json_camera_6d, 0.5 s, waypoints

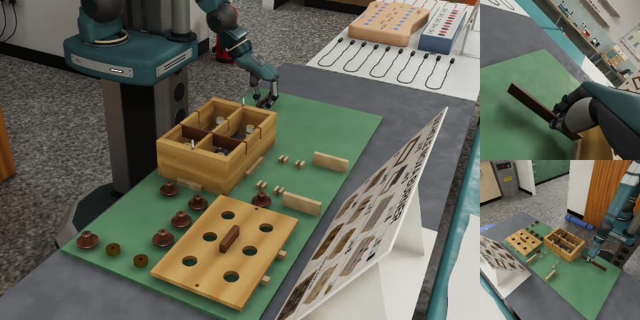R 58 -149 1384, -3 85 53, 89 26 -37, 2, tips 15 39 125, 24 55 126, 6 56 125. Base. Camera 664, 3 -85 -53
{"arm": {"position": [0.058, -0.149, 1.384], "rotation": [0.452, -0.462, 0.763, 0.892, 0.259, -0.371], "gripper": 0.002, "thumb": [0.015, 0.039, 0.125], "index": [0.024, 0.055, 0.126], "middle": [0.006, 0.056, 0.125]}, "base": [0.000, 0.000, 0.000]}

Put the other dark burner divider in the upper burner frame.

{"arm": {"position": [0.030, -0.204, 1.296], "rotation": [0.631, -0.452, 0.631, 0.775, 0.331, -0.538], "gripper": 0.000, "thumb": [0.015, 0.046, 0.122], "index": [0.023, 0.052, 0.124], "middle": [0.006, 0.053, 0.124]}, "base": [0.001, 0.000, 0.000]}
